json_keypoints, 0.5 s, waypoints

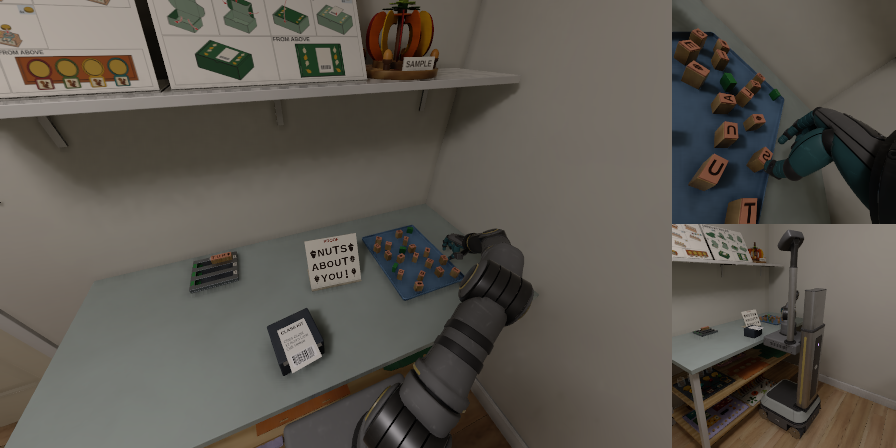R 446 -474 66, 15 -3 -99, 97 -21 15, 18, tips 13 18 105, 13 60 106, 5 36 62. Base. Camera 20 127 677, 74 -28 -61, -36 -93 0
{"arm": {"points": [427.8, -470.6, 184.9, 427.4, -470.4, 63.4, 463.8, -478.2, 69.1], "thumb": [13.1, 18.0, 104.7], "index": [13.3, 60.3, 105.8], "middle": [4.8, 36.3, 62.1]}, "base": [0.0, 0.0, 0.000]}

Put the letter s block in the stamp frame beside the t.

{"arm": {"points": [432.6, -471.8, 154.0, 432.3, -471.7, 32.5, 468.5, -479.6, 38.2], "thumb": [13.1, 18.3, 104.6], "index": [13.2, 60.1, 105.9], "middle": [4.7, 36.4, 62.2]}, "base": [-0.1, 0.1, 0.000]}
